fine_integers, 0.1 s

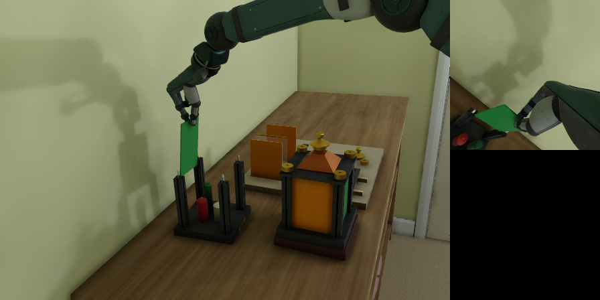R 460 -657 1048, -8 -10 -99, 64 -77 3, 0, tips 15 34 125, 17 46 124, 6 45 63. Base. Camera 664 258 1353, -28 -88 -38, -94 33 -6
46006,-65708,104790,28875,10392,-1637,0,1498,3364,12467,1746,4623,12386,625,4493,6306,0,0,0

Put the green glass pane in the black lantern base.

46097,-65646,104714,28873,10375,-1654,0,1666,4490,12139,1866,3950,12128,624,4445,6362,0,0,0
